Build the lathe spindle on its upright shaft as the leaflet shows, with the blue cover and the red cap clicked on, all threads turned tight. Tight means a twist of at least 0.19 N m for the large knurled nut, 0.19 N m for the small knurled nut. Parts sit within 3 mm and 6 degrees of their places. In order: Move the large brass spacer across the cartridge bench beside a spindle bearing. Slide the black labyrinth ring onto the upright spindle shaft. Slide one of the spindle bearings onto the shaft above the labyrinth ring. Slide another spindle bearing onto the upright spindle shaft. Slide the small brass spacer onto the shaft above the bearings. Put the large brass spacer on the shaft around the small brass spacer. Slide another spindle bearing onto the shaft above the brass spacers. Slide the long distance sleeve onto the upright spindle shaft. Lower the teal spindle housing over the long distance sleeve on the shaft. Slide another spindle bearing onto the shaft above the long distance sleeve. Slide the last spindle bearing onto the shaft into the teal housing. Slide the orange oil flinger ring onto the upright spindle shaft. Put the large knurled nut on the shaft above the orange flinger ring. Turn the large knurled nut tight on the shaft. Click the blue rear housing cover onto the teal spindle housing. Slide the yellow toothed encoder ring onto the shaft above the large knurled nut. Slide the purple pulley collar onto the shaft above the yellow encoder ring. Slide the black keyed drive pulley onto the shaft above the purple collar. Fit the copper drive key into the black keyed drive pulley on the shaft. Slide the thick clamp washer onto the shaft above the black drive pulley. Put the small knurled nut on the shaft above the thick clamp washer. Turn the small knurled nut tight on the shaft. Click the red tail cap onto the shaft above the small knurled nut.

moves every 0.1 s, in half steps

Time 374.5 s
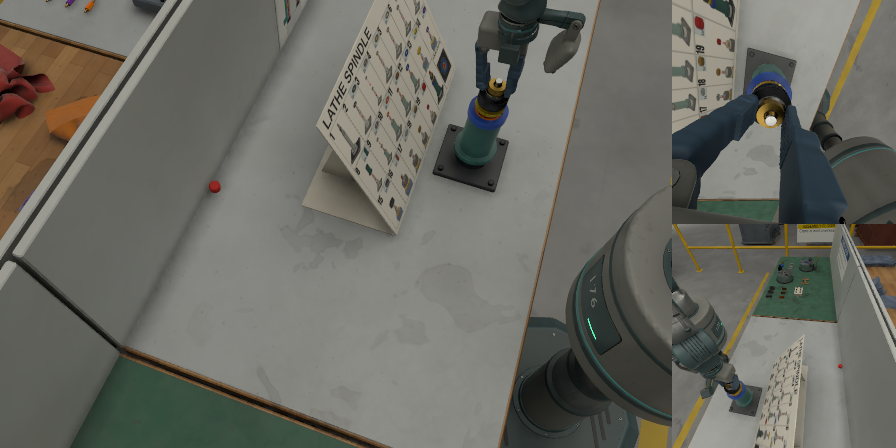C562 R577718435511599494587487452032e602580390

R491498485500614500500
R489498485500614500500
R486498488500614500500
R486498492500612500500
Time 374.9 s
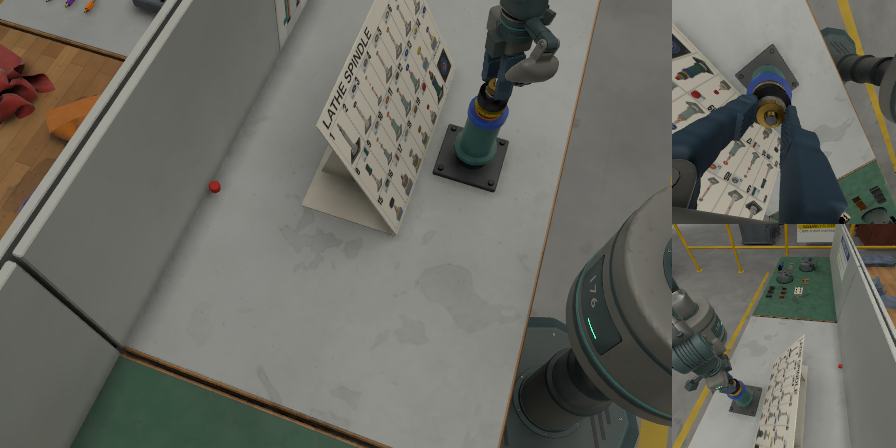C562 R574718432503599488520487403032e603580391

R485498495500612500500
R486498498500614500500
R486498503502614500500
R487498506502614499500
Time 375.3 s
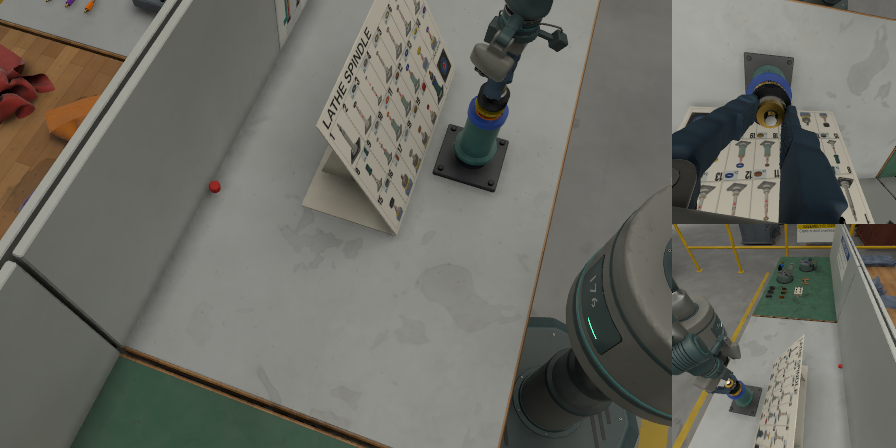C562 R571718433493599490440487421032e604579391

R489498509500614500500
R494498511500612500500
R496498512503612499500
R501498513502614499500
